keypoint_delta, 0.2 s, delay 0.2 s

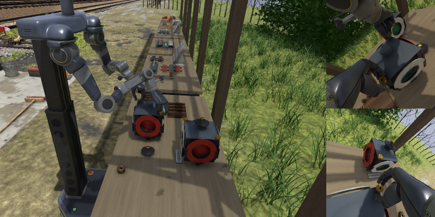R 17 627 1087, 0 100 1, 75 1 -66, 32, tips 15 24 124, 24 70 125, 6 70 125, -10 40 63, -21 39 57. L -135 626 1246, 0 100 0, -97 0 22, 17, tips 15 -31 124, 24 -64 126, 5 -62 125, -10 -41 60, -21 -40 55. Base. Camera 841, 2 48 87, 100 -5 0

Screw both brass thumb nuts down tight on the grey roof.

R499500499493501464510499535t500500500i500500500m500500500r500500503l500500502 L500501500524500512475501492t502480493i498513496m500508497r500499497l500499498 B500500500
